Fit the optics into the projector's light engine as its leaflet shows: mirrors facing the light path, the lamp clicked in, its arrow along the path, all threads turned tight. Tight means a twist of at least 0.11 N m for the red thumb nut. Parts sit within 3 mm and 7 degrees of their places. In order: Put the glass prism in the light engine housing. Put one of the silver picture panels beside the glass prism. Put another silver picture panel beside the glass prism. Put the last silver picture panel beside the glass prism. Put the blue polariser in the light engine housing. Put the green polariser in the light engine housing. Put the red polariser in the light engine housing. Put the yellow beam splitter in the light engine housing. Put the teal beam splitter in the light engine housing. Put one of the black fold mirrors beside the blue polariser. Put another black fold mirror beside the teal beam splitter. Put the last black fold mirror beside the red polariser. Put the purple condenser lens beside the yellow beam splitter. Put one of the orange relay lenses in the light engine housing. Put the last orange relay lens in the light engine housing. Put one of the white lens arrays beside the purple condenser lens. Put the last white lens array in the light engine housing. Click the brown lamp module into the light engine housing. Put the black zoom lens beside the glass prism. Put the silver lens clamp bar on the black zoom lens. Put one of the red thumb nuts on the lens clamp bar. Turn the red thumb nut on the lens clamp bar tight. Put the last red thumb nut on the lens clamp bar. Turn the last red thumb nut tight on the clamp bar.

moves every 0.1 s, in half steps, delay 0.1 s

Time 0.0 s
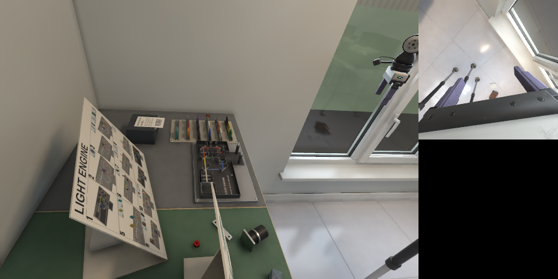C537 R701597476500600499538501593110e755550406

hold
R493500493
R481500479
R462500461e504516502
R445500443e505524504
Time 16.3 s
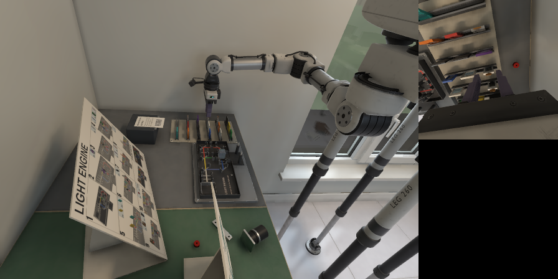C537 R511637477500600500488500599035e601568475

R500516500500502500500
R503532501
R503538501
R503530501
R500516500
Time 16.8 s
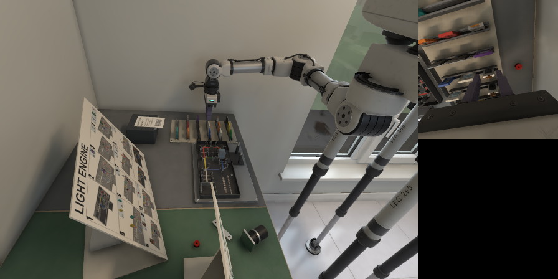C537 R511642477500600499489501599035e601571475

R500506500
hold
hold
R500500500500500500465
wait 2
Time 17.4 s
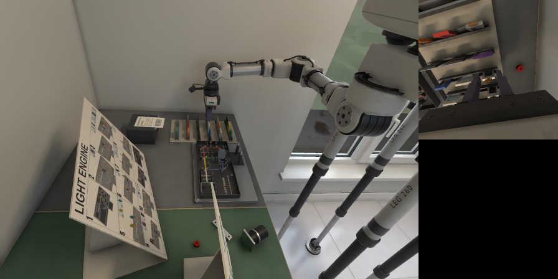C537 R511644477500600500489500599035e601572475

hold
hold
hold
R500490500
R500472500
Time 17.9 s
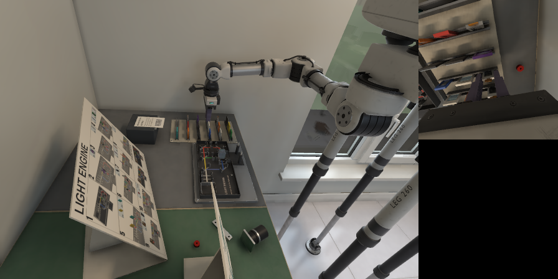C537 R511644477500600500489500599025e601572475

R502446499e504466499
R501418494
R504412471
R510430428
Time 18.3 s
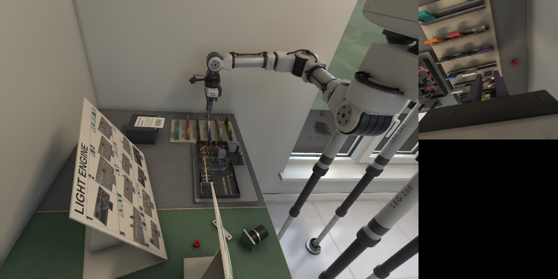C537 R511631476500600500489500599025e602566475

R517458395e505466497
R518482380e501476497
R521496376e493486497
R520502374e482490495
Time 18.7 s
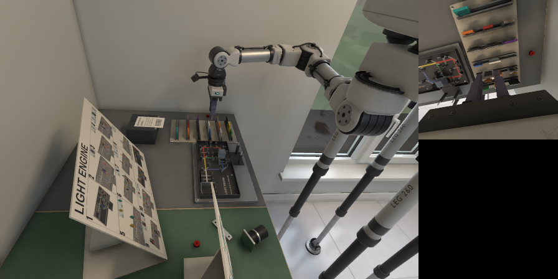C537 R515623455500600500489500599025e603560475

R518502372
R518502372499498498500
R518504380e458494492
R518512390e455494489
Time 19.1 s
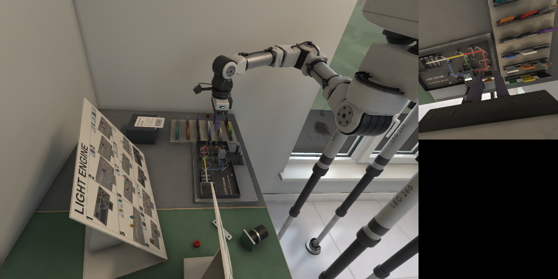C537 R519623429500600500488500599025e598558474

R513522415e461504492
R509534448e473516496
R504532478e487514499
R501518494
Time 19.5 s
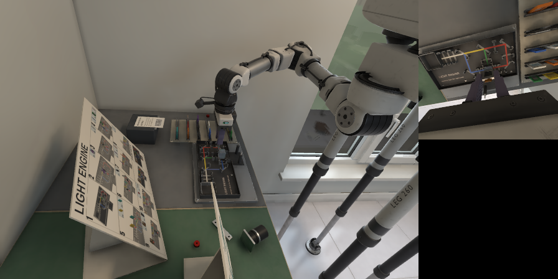C537 R522628414500600500488500599025e590559472

hold
hold
hold
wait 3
R498516501
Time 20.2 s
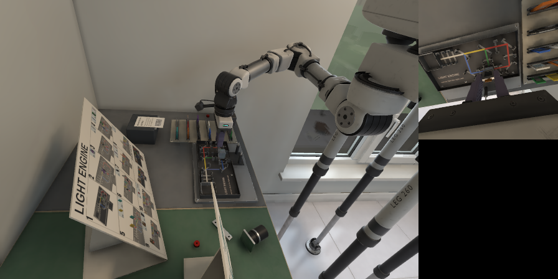C537 R521630414500600500488500599025e590559472

R497532502500502500500
R498538501
R500532500
R500526500
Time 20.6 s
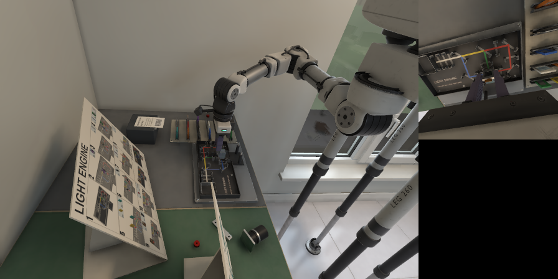C537 R521635414501600500489500599025e589562472

R500524500
R500522500
R500520500
R500512500
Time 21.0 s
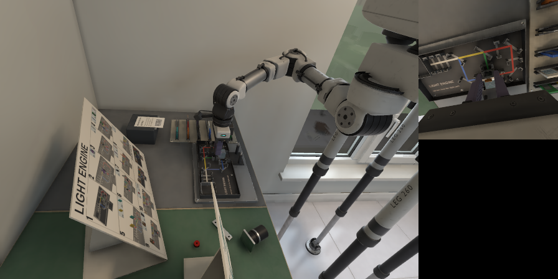C537 R521640414500600500489500599025e588565472

hold
hold
R500504500500500500510
hold
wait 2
